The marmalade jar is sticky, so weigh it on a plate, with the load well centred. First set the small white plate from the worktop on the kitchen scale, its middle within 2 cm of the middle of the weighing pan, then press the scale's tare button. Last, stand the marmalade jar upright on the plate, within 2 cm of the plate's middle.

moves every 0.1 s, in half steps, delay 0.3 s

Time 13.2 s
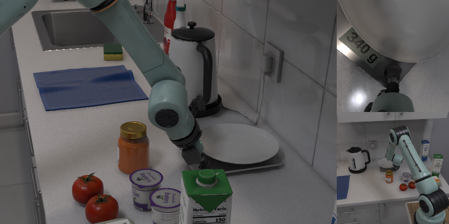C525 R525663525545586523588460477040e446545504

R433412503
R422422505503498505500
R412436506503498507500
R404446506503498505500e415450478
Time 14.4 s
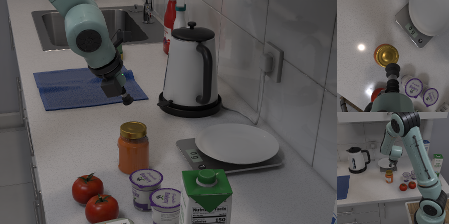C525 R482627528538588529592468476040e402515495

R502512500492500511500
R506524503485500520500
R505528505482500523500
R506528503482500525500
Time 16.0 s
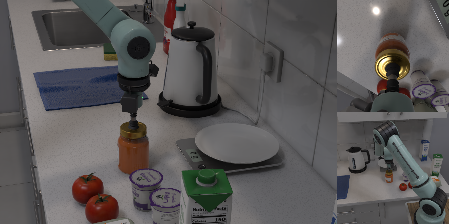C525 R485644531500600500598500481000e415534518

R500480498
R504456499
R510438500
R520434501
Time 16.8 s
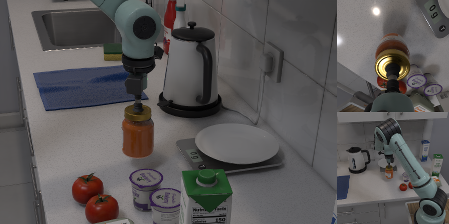C525 R488631531500600500598500481000e413530514

hold
hold
hold
R498496500
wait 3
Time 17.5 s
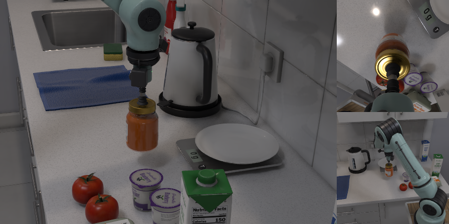C525 R489630532500600500598500481000e413530514

R530488505
R560482514
R582484518
R592488521
R598492522
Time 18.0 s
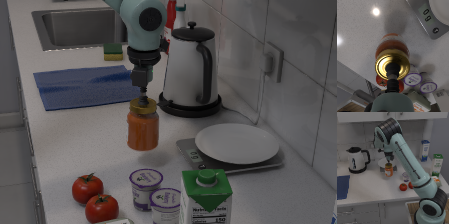C525 R494629533500600500598500481000e417533516

R597496524
R596502522
R596506522
R596508522
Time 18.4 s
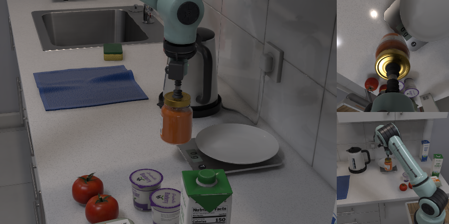C525 R514628539500600499598500481000e432545519

R591510523
R576514519
R557518514
R529522507
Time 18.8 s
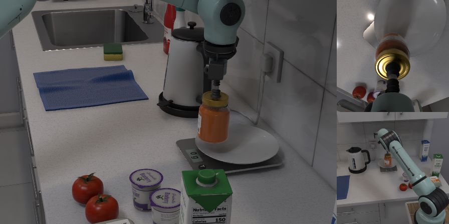C525 R535630544499600499598500481000e450564518

R508522501
R498516498
R496512497
R498506498
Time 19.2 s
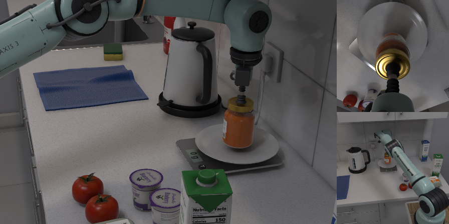C525 R546636547500600500598500481000e458577517

hold
hold
R498506498500500500530
hold
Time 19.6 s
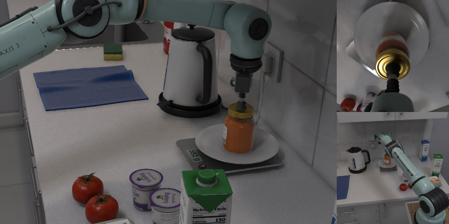C525 R546638547500600500598500481000e458577517

hold
hold
hold
R496498497
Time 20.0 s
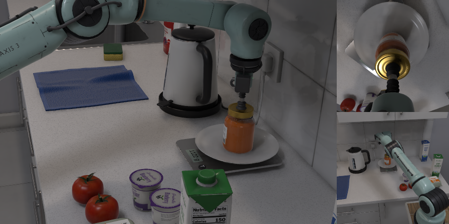C525 R546638547500600500598500481040e458577517

R496494497
R496478497
R493460495502500498500
R476452486508500489500
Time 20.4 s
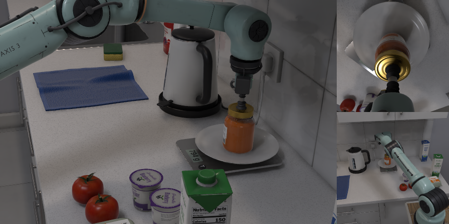C525 R546639547500600500598500481040e458577517

R458454475512500478500
R442458468515500470500
R440464461517500468500
R436466459519500469500
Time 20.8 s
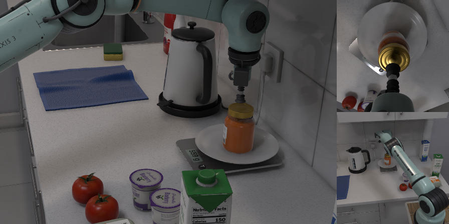C525 R542631545506600504598495481040e448561518

R436466459517500468500
R438468461517500468500
R443472464515500472500
R465482478509500483500
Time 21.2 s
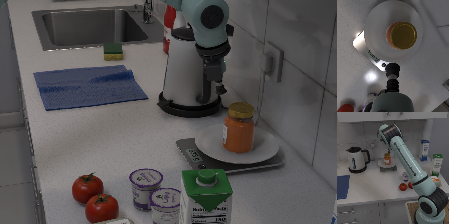C525 R529624537529594518594474479040e428537513

R489494492
hold
R498498498
hold
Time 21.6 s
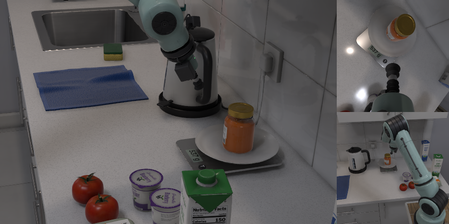C525 R520619532545586526589461476040e420527506

hold
R498496498
R499496496
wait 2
R496496497
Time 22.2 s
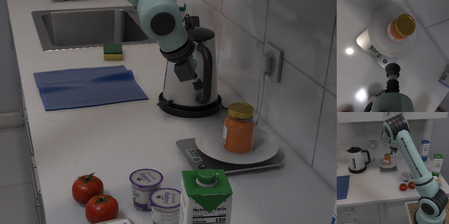C525 R520619532544586526589461476040e420527506

hold
hold
hold
hold
hold
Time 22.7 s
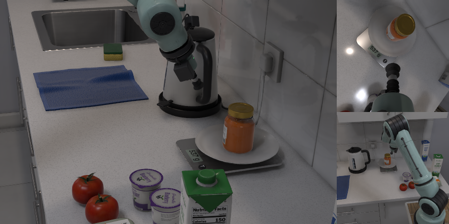C525 R520619532544586526589461476040e420527506

hold
hold
hold
hold
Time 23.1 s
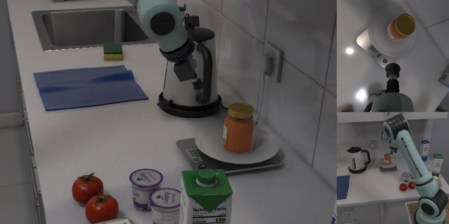C525 R520619532544586526589461476040e420527506

hold
hold
hold
hold
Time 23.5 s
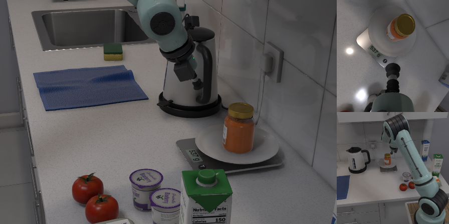C525 R520619532544586526589461476040e420527506

done
